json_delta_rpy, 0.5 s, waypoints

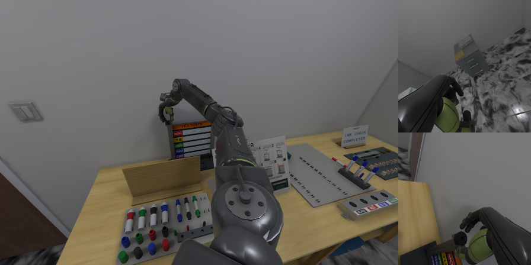R 499 -656 327, -1 -1 -100, 99 -17 -1, 35, tips 15 22 124, 24 71 126, 6 72 125, -10 41 66, -22 39 59. L 521 566 351, -2 -3 -100, -66 -75 4, 19, tips 17 -23 106, 17 -71 108, 6 -44 74, -10 -40 66, -21 -39 60. Base. Head -66 31. Camera 59 -83 680, 34 -78 -52, -92 -40 0

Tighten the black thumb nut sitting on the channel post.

{"right": {"position": {"x": -0.7, "y": -1.3, "z": -0.7}, "rotation": {"roll": 0.0, "pitch": 0.0, "yaw": -0.1}, "grip": 0.24, "thumb": {"thumb_x": 0.0, "thumb_y": 5.0, "thumb_z": 0.0}, "index": {"index_x": -1.0, "index_y": -8.3, "index_z": -0.9}, "middle": {"middle_x": 0.0, "middle_y": -5.9, "middle_z": 0.0}, "ring": {"ring_x": -0.1, "ring_y": -0.1, "ring_z": -0.5}, "little": {"little_x": 0.1, "little_y": 0.0, "little_z": 0.1}}, "left": {"position": {"x": 0.3, "y": -0.2, "z": 0.0}, "thumb": {"thumb_x": 0.0, "thumb_y": -0.1, "thumb_z": -0.1}, "index": {"index_x": 0.0, "index_y": 0.0, "index_z": -0.1}, "middle": {"middle_x": 0.0, "middle_y": 0.0, "middle_z": -0.7}, "ring": {"ring_x": -0.1, "ring_y": -0.5, "ring_z": -0.5}, "little": {"little_x": 0.2, "little_y": 0.0, "little_z": 0.1}}, "base": {"forward": 0.0, "left": 0.1, "turn_left": 0.0}, "head": {"pan": 0.1, "tilt": 0.0}}
